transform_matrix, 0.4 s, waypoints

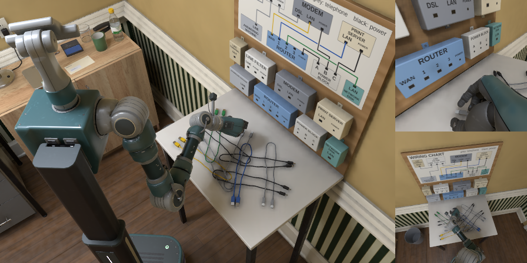R 394 -494 98, 66 -26 -71, -32 -95 4, 11, tips 15 28 125, 15 65 125, 6 44 74, -10 40 66, -22 39 59. Base. Camera -626 -485 1248, 64 11 -76, 8 -99 -8
matrix: 0.677 -0.323 0.661 0.394 -0.202 -0.945 -0.255 -0.494 0.707 0.039 -0.706 0.098; gripper: 0.011; thumb: 0.015 0.028 0.125; index: 0.015 0.065 0.125; middle: 0.006 0.044 0.074; ring: -0.010 0.040 0.066; little: -0.022 0.039 0.059
base: 0.000 0.000 0.000

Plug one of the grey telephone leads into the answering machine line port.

matrix: 0.668 -0.359 0.651 0.363 -0.257 -0.933 -0.251 -0.491 0.698 0.001 -0.716 0.081; little: -0.021 0.039 0.059
